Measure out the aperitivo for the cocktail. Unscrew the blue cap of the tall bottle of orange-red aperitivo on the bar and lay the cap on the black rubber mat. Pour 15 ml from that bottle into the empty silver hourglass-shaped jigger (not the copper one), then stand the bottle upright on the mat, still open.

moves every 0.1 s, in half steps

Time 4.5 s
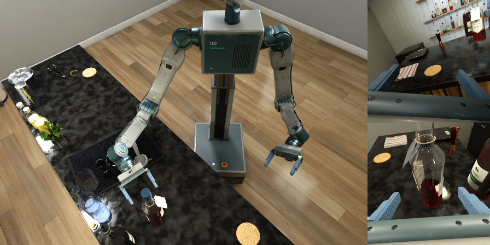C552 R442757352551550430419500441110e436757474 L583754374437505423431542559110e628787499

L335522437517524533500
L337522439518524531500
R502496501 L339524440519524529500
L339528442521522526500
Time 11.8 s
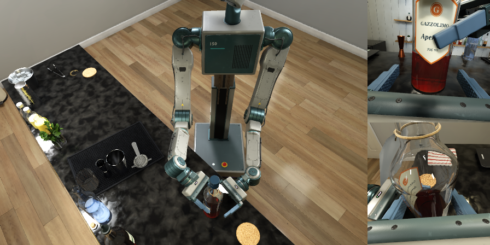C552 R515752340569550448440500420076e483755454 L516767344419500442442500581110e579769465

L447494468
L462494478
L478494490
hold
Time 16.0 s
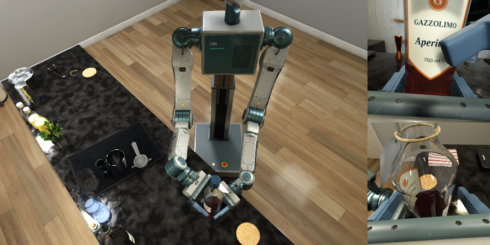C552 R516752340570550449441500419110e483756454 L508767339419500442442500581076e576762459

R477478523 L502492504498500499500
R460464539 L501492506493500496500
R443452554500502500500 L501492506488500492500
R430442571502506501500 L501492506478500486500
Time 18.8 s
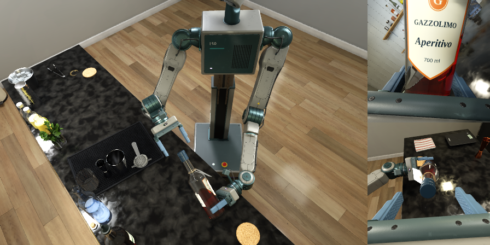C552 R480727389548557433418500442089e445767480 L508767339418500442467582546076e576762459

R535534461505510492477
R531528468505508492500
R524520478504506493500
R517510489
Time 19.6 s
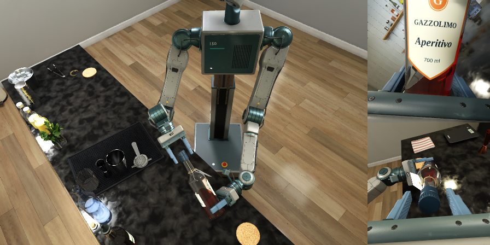C552 R486733382547557433416507447066e456770477 L508767339418500442467582546076e576762459

hold
hold
R504496505500500500460
R504496505500500500460
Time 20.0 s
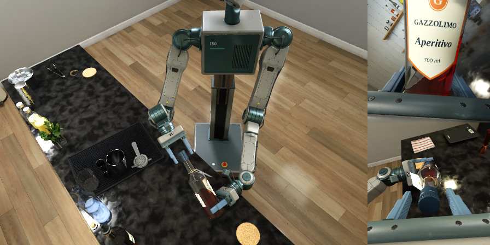C552 R486733382547557433416507447066e457770477 L508767339418500442467582546076e576762459

R502496504500500500460
R502496504
R502496504499500502460
R502496504499500502464
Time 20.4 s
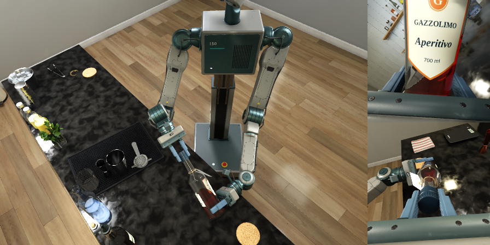C552 R486733382547557433416507447034e457770477 L508767339419500442467582546076e576762459

hold
hold
hold
hold
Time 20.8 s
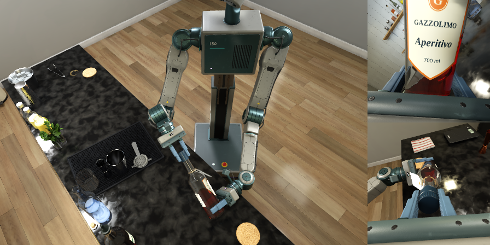C552 R486733382547557433416507447033e457770477 L508767339419500442467582546076e576762459

R502496504480476530500
R502496504461452560500
R502496504442430584500
R502494504435420596500
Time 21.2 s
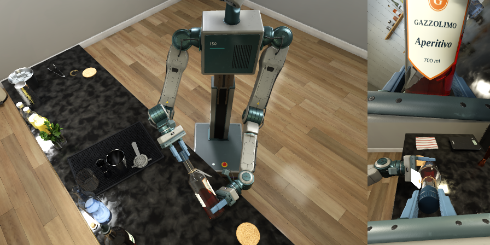C552 R486733382547557433428481433033e457770477 L508767339419499441466582545076e575762459

R502496504432418599500
R502496504432418599500
R504496505434418598500
R502496504432418596500
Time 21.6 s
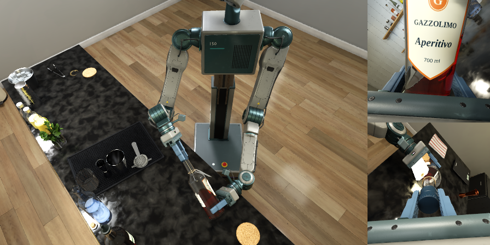C552 R486733382547558433476435427033e457770477 L508767338419500442467582546076e576762459

R502494504432418596500
R502496504431416598500
R503494502432416599500
R505494503432416599500
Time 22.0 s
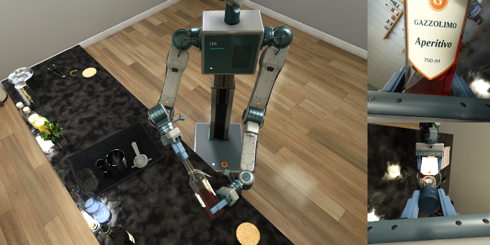C552 R486733382547558433543419460033e456770477 L508767338419500442467582546076e576762459

R505496503432418596500
R505496503432418596500
R505496503432416596500
R503496502432416596500
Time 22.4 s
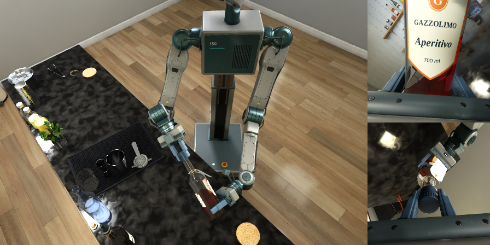C552 R486733382546558433587455522033e457770477 L508767338419500442467582547076e576762459

R503496502432416596500
R505496503434416598500
R505496503434416598500
R505496503434416598500
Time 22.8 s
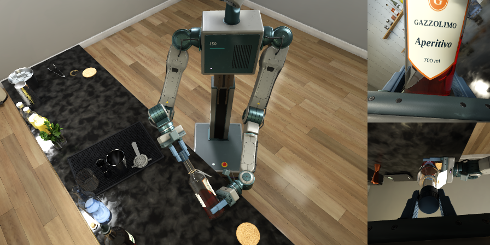C552 R486733382546558433574516565033e457770477 L508767338419500442466582547076e576762459

R505496503432416596500
R505496503432416596500
R505496503434416598500
R505496503434416598500
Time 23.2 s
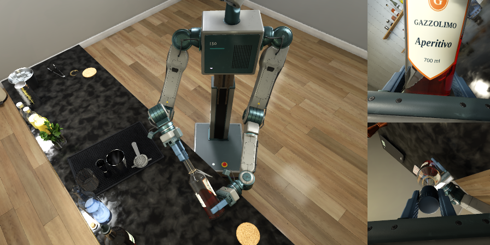C552 R486733382547558433519568571033e456770477 L508767338419500442467582547076e576762459

R505496503434416598500
R505498503434416598500
R505498503434416598500
R505498503434416598500
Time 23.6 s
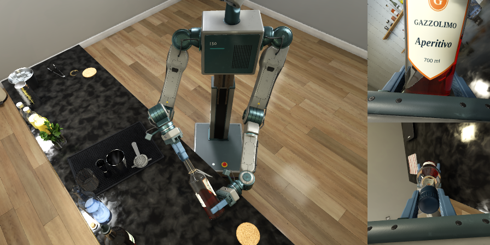C552 R486733382547558433453580537033e456770477 L508767339418500442467582547076e576762459

R505498503434416598500
R504496505437422593500
R498490513456444564500
R493482522476472532500
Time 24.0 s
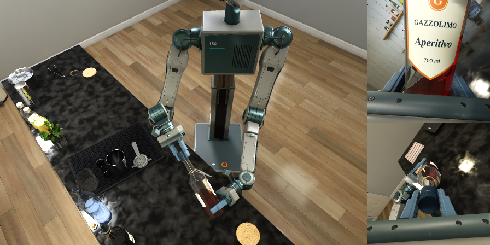C552 R486733382547558433415551485033e456770477 L508767339418500442467582547076e576762459

R491482521
hold
R499492509500500500500
hold
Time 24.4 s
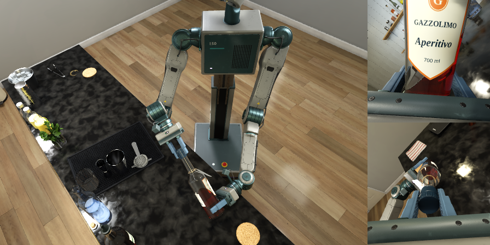C552 R484731384547557433414547480033e453769478 L508767339418500442467582546076e576762459

hold
R501490510
R495484518
R485476531
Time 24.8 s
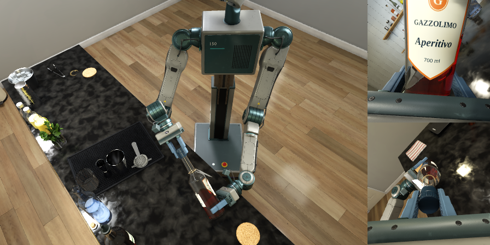C552 R484730385547557433414547480033e452769478 L508767338418500442467582546076e576762459

R474474543502502501500
R461484556508504503500
R449500567514508504500
R433526576523512508500
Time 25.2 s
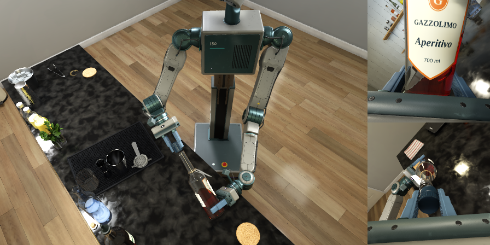C552 R478728392545560434413547483033e442767482 L508767339418500442467582546076e576762459

R425548582529516510500 L504492505503500502500
R417568587536520511500 L504492505508500505500
R413578589538522511500 L502492504512500510500
R412582593540522512500 L502492504521500516500
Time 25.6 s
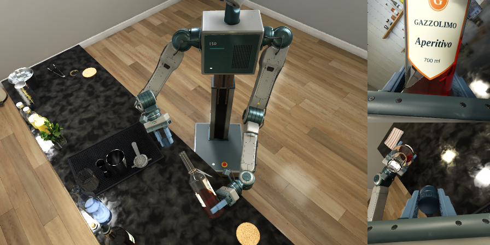C552 R465738404535573441410543500033e426763496 L508767339418500442466580549076e576762459

R411582595542524513500 L502492504529500521500
R410582597543524514500 L504492505534500525500
R412580598543524514500 L504492505537500527500
R414580599543524514500 L504492505537500527500
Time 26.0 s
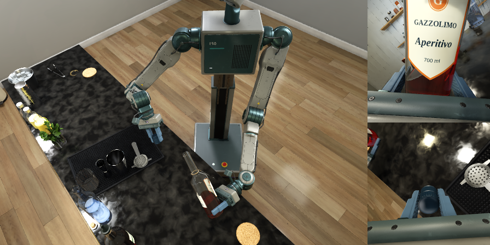C552 R451751418523587456408535520033e412755512 L508767339418500442457567561076e576762459

R414578602543524514500 L502494504537500527500
R414578602542524516500 L502494504537500527500
R415576604542526516500 L502492504539500528500
R416574605542526516500 L502492504539500528500
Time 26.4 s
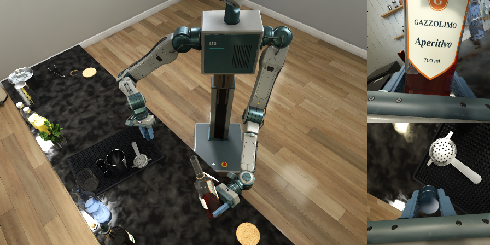C552 R437764433511596474410521539033e401745526 L508767339418500442449546572076e576762459

R418572604541524515500 L504492505537500527500
R429568594537522512500 L504492505537500527500
R440564580531518511500 L504492505537500527500
R459560559522514507500 L502492504536500526500
